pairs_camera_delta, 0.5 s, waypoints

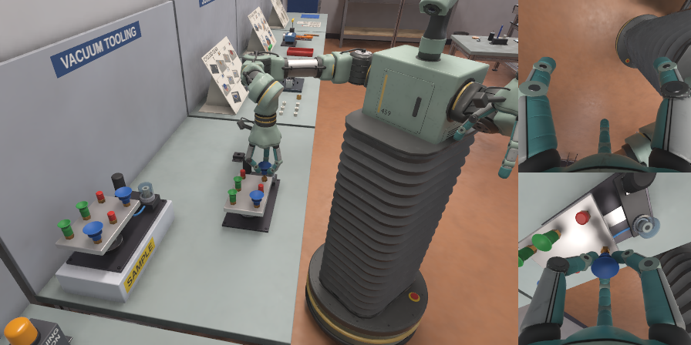R 16 -15 999, -1 82 57, 93 -21 31, 23, tips 0 -19 146, 17 10 146, -17 10 146. L 495 -45 688, -1 82 58, -60 -47 65, 142, tips 0 82 147, 71 -41 147, -71 -41 147. Base. Camera 700, 1 -82 -57

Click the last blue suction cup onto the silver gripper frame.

R: position x=+0 y=+11 z=+8 rotation rx=+0.3 ry=-11.8 rz=-8.4 grip=-15 thumb thumb_x=+0 thumb_y=+11 thumb_z=-5 index index_x=-15 index_y=-9 index_z=-8 middle middle_x=+15 middle_y=-7 middle_z=-8 | L: position x=+0 y=+0 z=+0 rotation rx=-0.1 ry=+0.0 rz=+0.0 | base forward=+0 left=+0 turn_left=+0.0
